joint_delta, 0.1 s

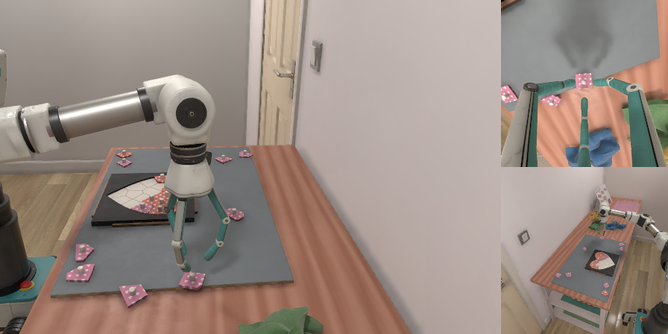R joints 101 63 -80 75 87 -100 64, 650 -557 68, 1 0 -100, 62 -78 1, 42, tips 0 -28 199, 23 14 200, -23 13 199. Torso joints 207. Base. Camera 660 -1166 535, 14 90 -42, 99 -13 4

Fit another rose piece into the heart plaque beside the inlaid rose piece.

R495503500506500505503493t500506500i496497500m504497500 B500500500
